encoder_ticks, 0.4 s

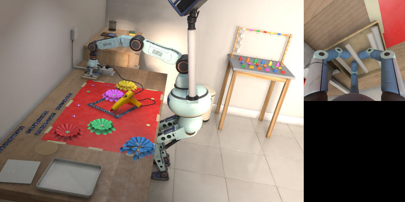R joints 7 59 41 1 68 -39, 661 -88 753, 1 -1 -100, 85 53 1, 22, tips 0 -19 132, 16 9 132, -17 10 132. Torso joints 158. Base. Camera 75 2082 1722, 4 -89 -45, -99 -10 13
2130,2723,2510,2062,2825,1601,22,0,-19,132,16,9,132,-17,10,132,158,0,0,2048

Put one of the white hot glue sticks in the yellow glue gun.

2130,2727,2505,2061,2827,1602,14,0,-15,133,14,8,133,-13,7,132,158,0,0,2048
